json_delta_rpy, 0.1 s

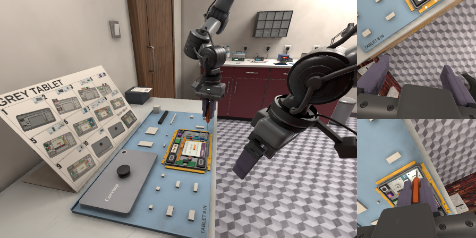R 187 -77 107, 0 0 -100, -89 45 0, 16. L 109 213 137, 18 -21 -96, -77 -64 0, 94. Base. Camera 254 511 395, 7 -88 -47, -100 -8 -1

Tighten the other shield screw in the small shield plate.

{"right": {"rotation": {"roll": 0.0, "pitch": 0.0, "yaw": -3.8}, "grip": 0.14}}
